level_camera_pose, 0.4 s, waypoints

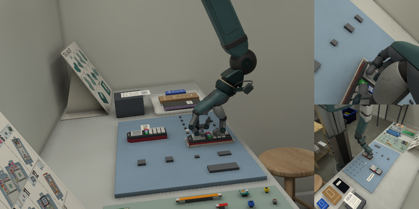R 112 414 1113, 0 100 -6, -100 0 -3, 12, tips 17 28 106, 18 66 108, 6 44 74. Camera 1249, -2 26 96, 100 9 0
R528604528500600494400500497012t500500500i500500500m500500500

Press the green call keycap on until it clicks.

R525603528494600497400494492011t500499500
